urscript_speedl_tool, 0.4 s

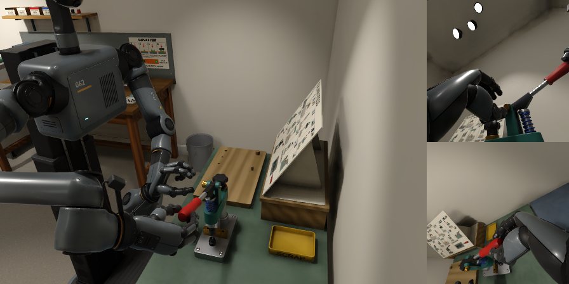R -81 458 509, 31 33 89, 82 38 -43, 20, tips 17 27 123, 25 63 125, 6 64 125, -14 43 56. L -91 527 721, 95 -3 -31, -5 97 -24, 28, tips 17 -24 124, 26 -69 125, 6 -69 124, -13 -41 66. Base. Camera 742, -2 48 87, 100 4 0

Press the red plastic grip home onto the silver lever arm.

speedl(in_tool([0.000, 0.002, 0.000, 0.00, 0.00, 0.00]), a=5) # right
rq_move(176) # right
set_thumb([0.000, -0.016, 0.000]) # right
set_index([0.003, 0.018, 0.001]) # right
set_middle([0.000, 0.016, 0.001]) # right
set_ring([0.000, -0.003, 0.005]) # right
speedl(in_tool([0.000, 0.000, 0.000, 0.00, 0.00, 0.00]), a=5) # left
rq_move(180) # left
set_thumb([0.000, 0.000, 0.000]) # left
set_index([0.000, 0.000, 0.000]) # left
set_middle([0.000, 0.000, 0.000]) # left
set_ring([0.000, 0.000, 0.000]) # left
set_base([0.000, 0.000, -0.002])
